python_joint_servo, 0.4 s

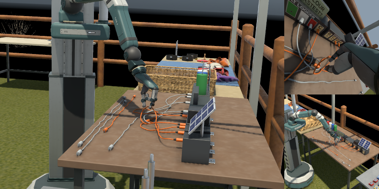R joints -31 72 78 -7 -15, 623 349 81, 11 -12 -99, 73 69 0, 8, tips 15 30 125, 15 63 126, 6 43 75. Torso joints 839. Base. Camera 2352 84 498, -97 13 -21, 13 99 4
arm.servo_j([-0.546, 1.250, 1.353, -0.124, -0.268])
arm.gripper.move(0.008)
arm.move_thumb(0.015, 0.030, 0.125)
arm.move_index(0.015, 0.063, 0.126)
arm.move_middle(0.006, 0.043, 0.075)
torso.move(0.839)
base.move(0.000, 0.000, 0.000)

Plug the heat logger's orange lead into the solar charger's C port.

arm.servo_j([-0.547, 1.290, 1.322, -0.134, -0.268])
arm.gripper.move(0.009)
arm.move_thumb(0.016, 0.030, 0.125)
